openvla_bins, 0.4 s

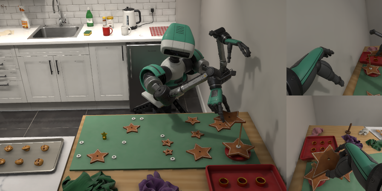R 404 96 1543, 45 87 21, -48 44 -76, 53, tips 16 1 124, 14 94 125, 6 45 63, -10 43 56, -22 42 51. L 537 -214 1797, 11 98 -18, -62 21 75, 96, tips 15 12 123, 21 -106 124, 4 -106 125, -12 -107 122, -28 -104 102. Base. Camera 1093, -3 -87 -49

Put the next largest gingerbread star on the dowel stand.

138 128 129 128 128 127 100 128 128 128 128 128 128 128 128 128 128 128 128 128 128 128 128 128 128 128 128 128 255 128 128 128 128 128 128 128 128 128 128 128 128 128 128 128 128 128 128
